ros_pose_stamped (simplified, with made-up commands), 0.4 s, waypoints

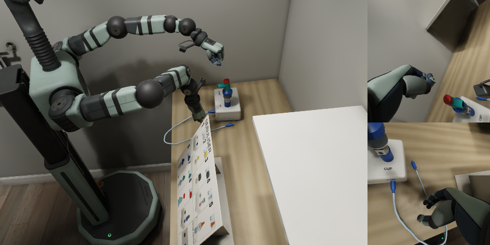R 550 -148 899, -3 61 -79, 22 -77 -60, 24, tips 12 21 104, 20 57 106, 6 58 106, -8 34 56. L 681 -129 1110, 17 -21 -96, -62 74 -27, 0, tips 29 -55 86, 17 -35 53, 5 -33 54, -8 -32 50. Base. Camera 264 -1007 1755, 18 69 -70, 93 -36 -12
right_pose: {position: {x: 0.5495, y: -0.1475, z: 0.8995}, orientation: {x: -0.940, y: -0.109, z: -0.023, w: 0.323}}
right_gripper: {position: 0.0242}
right_thumb: {thumb_x: 0.0123, thumb_y: 0.0207, thumb_z: 0.1044}
right_index: {index_x: 0.0195, index_y: 0.0572, index_z: 0.1055}
right_middle: {middle_x: 0.0057, middle_y: 0.0577, middle_z: 0.1057}
right_ring: {ring_x: -0.0082, ring_y: 0.0339, ring_z: 0.0557}
left_pose: {position: {x: 0.6810, y: -0.1287, z: 1.1097}, orientation: {x: -0.338, y: 0.931, z: -0.130, w: 0.045}}
left_gripper: {position: 0.0000}
left_thumb: {thumb_x: 0.0292, thumb_y: -0.0549, thumb_z: 0.0857}
left_index: {index_x: 0.0171, index_y: -0.0350, index_z: 0.0534}
left_middle: {middle_x: 0.0048, middle_y: -0.0334, middle_z: 0.0541}
left_ring: {ring_x: -0.0080, ring_y: -0.0317, ring_z: 0.0497}
base: {forward: 0.0000, left: 0.0000, turn_left: 0.000}

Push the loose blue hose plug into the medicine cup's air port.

right_pose: {position: {x: 0.5461, y: -0.2190, z: 0.8514}, orientation: {x: -0.964, y: -0.231, z: -0.010, w: 0.132}}
right_thumb: {thumb_x: 0.0122, thumb_y: 0.0206, thumb_z: 0.1044}
right_middle: {middle_x: 0.0057, middle_y: 0.0579, middle_z: 0.1057}
right_ring: {ring_x: -0.0082, ring_y: 0.0340, ring_z: 0.0557}
left_pose: {position: {x: 0.6809, y: -0.1279, z: 1.1096}, orientation: {x: -0.338, y: 0.931, z: -0.130, w: 0.045}}
left_thumb: {thumb_x: 0.0292, thumb_y: -0.0553, thumb_z: 0.0861}
left_index: {index_x: 0.0168, index_y: -0.0348, index_z: 0.0533}
left_middle: {middle_x: 0.0050, middle_y: -0.0329, middle_z: 0.0542}
left_ring: {ring_x: -0.0080, ring_y: -0.0317, ring_z: 0.0496}
base: {forward: -0.0002, left: 0.0001, turn_left: 0.000}
